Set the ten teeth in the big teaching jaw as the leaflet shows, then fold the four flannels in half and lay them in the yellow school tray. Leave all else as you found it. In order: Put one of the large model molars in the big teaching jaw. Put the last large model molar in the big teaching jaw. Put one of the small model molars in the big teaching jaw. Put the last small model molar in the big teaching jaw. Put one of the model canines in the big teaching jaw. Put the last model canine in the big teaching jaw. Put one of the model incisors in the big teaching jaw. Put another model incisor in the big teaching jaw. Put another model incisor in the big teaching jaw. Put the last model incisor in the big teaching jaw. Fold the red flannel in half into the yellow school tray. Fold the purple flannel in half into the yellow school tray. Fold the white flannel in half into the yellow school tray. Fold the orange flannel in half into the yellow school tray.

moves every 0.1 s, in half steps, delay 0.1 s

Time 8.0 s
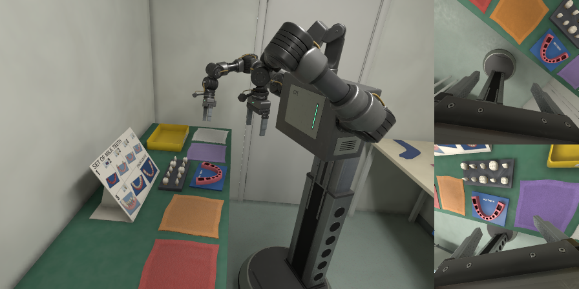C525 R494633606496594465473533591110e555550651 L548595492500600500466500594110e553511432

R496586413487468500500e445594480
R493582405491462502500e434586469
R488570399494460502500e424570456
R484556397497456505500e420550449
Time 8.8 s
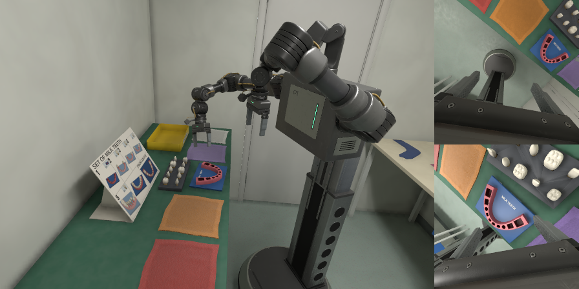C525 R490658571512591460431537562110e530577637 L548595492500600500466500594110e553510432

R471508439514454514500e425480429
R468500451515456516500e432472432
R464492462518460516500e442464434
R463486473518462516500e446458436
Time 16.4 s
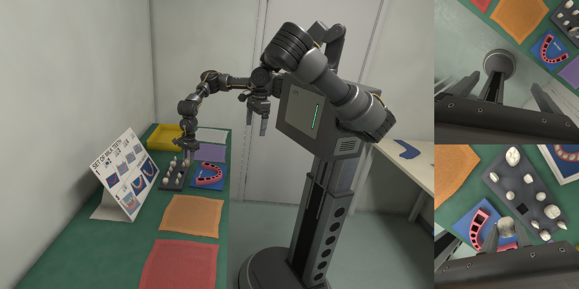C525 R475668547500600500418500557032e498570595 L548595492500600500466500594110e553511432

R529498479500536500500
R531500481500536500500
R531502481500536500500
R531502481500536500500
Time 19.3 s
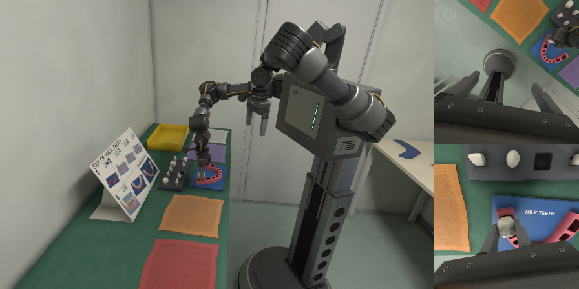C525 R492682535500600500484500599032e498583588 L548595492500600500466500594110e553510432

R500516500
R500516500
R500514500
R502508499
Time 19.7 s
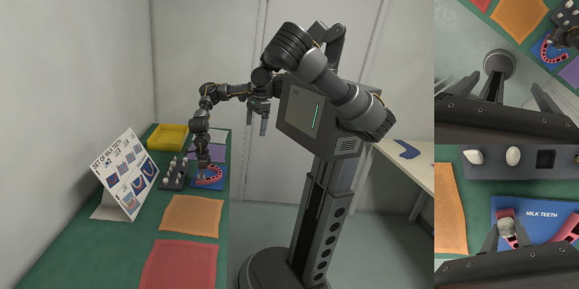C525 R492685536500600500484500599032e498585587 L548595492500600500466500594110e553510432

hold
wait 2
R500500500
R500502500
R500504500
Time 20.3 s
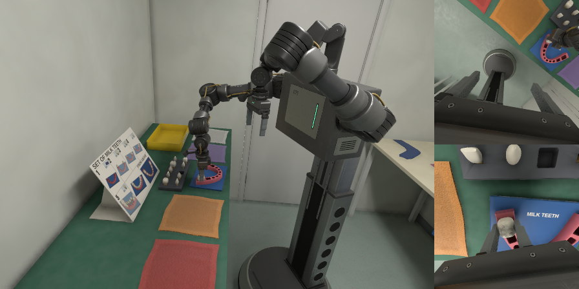C525 R492686536500600500484500599032e498586587 L548595492500600500466500594110e553510432

hold
R500506500
hold
R500508500
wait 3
R500510500
hold
R500512500
R500514500
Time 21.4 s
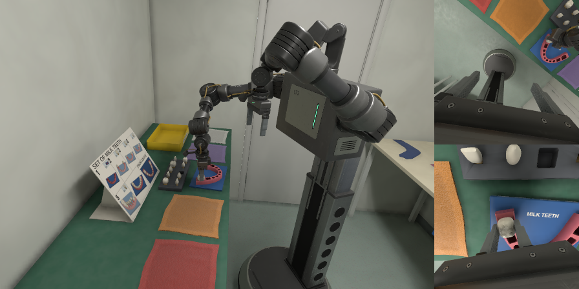C525 R492686536500600500485500599032e498586587 L548595492500600500466500594110e553510432

hold
hold
R500516500
R500518500
hold
R500520500
R500522500
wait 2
R500524500
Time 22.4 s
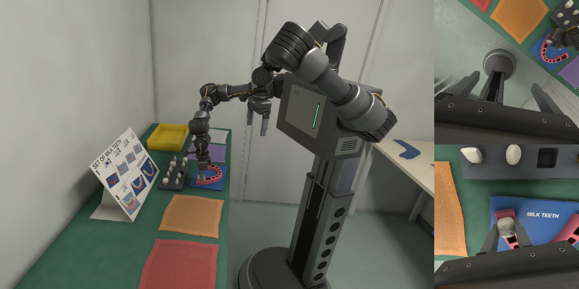C525 R492686536500600500485499599032e498586587 L548595492500600500466500594110e553510432

R500526500
R500528500
R500530500
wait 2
R500526500
R500520500
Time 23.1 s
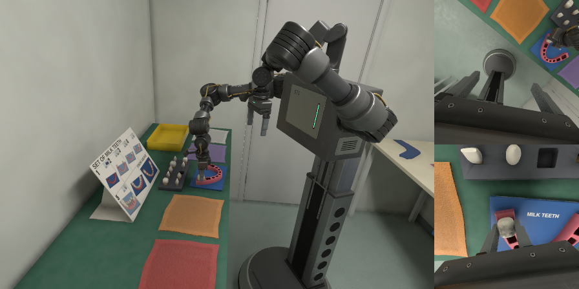C525 R492686536499600500485500599032e499586587 L549595492500600500466500594110e553511432

R500516500
R500512500
R500506500
R500502500
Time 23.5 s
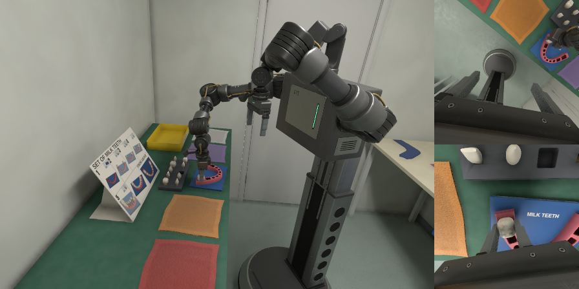C525 R492686536500600500485500599032e499586587 L548595492500600500466500594110e553511432

R500498500
R502494499
hold
hold
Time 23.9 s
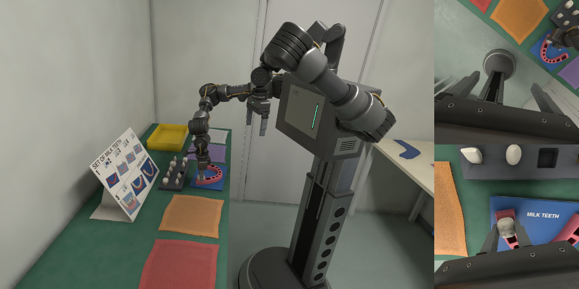C525 R492686536500600500484500599032e498586588 L548595492500600500466500594110e553510432

R499498498
hold
hold
hold
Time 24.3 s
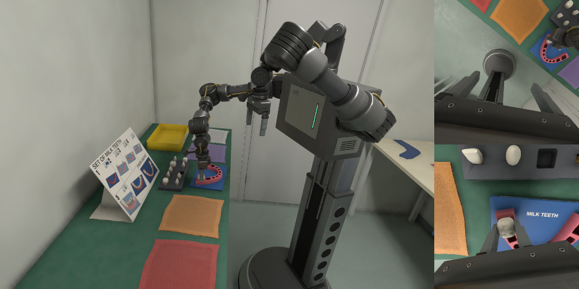C525 R492685536500600500484500599032e498586588 L548595492500600500466500594110e553510432

R502490499
R502478499e497484503
R500470500e495476504
R500472500
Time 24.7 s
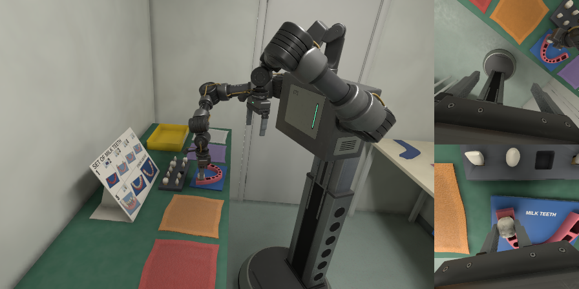C525 R492682535500600500484500599032e498584588 L548595492500600500466500594110e553510432

R501482502
hold
R500506500
R499514498
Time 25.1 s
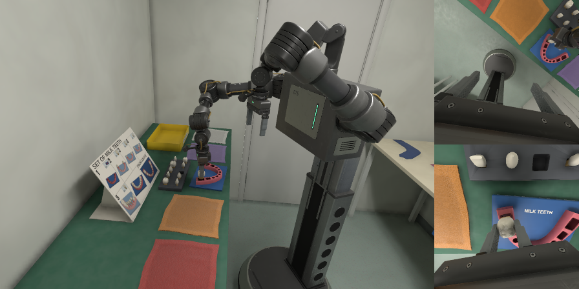C525 R492679536500600500485500599032e498582589 L548595492500600500466500594110e553511432

R502518499
R502518499
R503520500
R500518500
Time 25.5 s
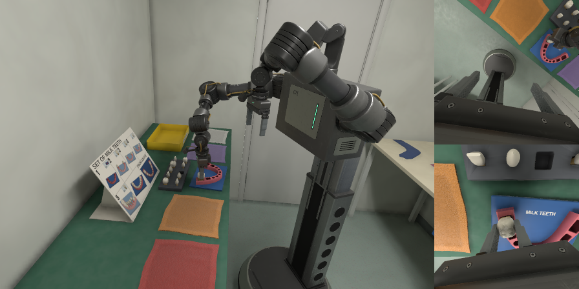C525 R492683535500600500485500599032e498583588 L548595492500600500466500594110e553510432

R500512500
hold
hold
hold
R502502499
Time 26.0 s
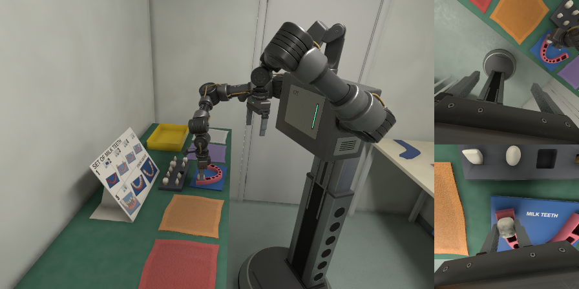C525 R492685536500600500484500599032e498585588 L548595492500600500466500594110e553511432

R500504500
hold
hold
hold
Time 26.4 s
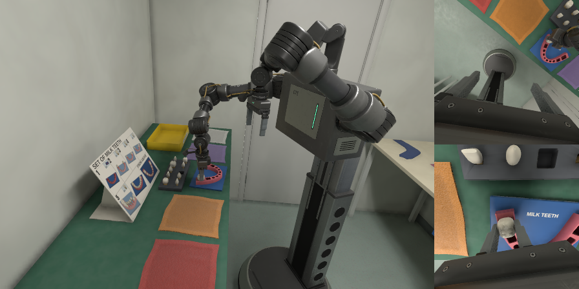C525 R492685536500600500484500599032e498585587 L548595492500600500466500594110e553511432

R502502499
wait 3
R500504500
R500506500
R500506500
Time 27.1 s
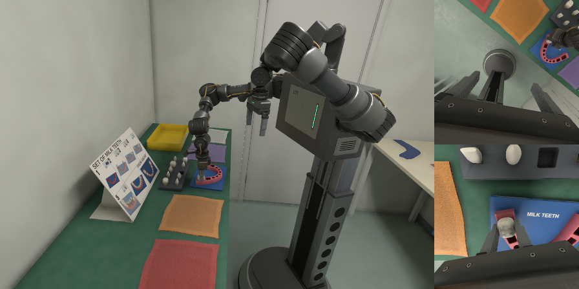C525 R492686536500600500484500599032e498586587 L548595492500600500466500594110e553511432

R500510500
R500512500
R500514500
R500516500
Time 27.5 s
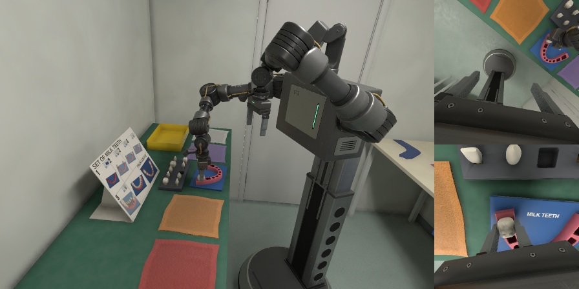C525 R492686536500600500485500599032e498586587 L548595492500600500466500594110e553511432

R500520500
R500522500
R500524500
hold
hold
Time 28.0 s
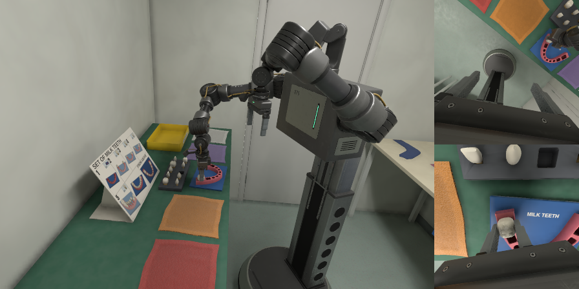C525 R492686536500600500485500599032e498586587 L549595492500600500466500594110e553511432

R500526500
R500530500
R500532500
R500534500
R500536500
R500538500
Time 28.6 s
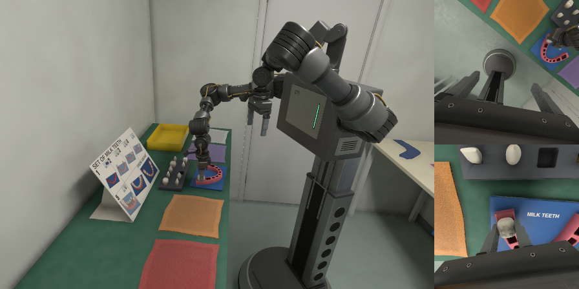C525 R492686536499600500485500599032e499586587 L549595492500600500466500594110e553511432

R500540500
R500542500499500498500
hold
hold
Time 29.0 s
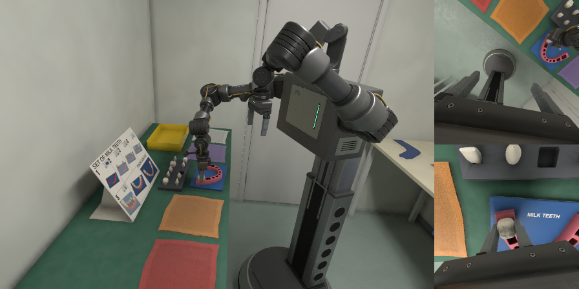C525 R492686536499600500485500599032e499587587 L549595492500600500466500594110e553511432

R500532500
R500526500
R500520500
R500514500
R500508500
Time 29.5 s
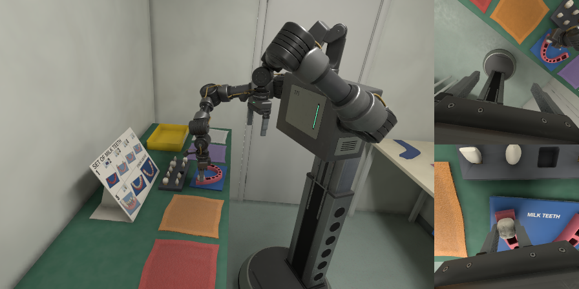C525 R492686536499600500485500599032e499587588 L548595492500600500466500594110e553511432

R500502500
hold
hold
hold
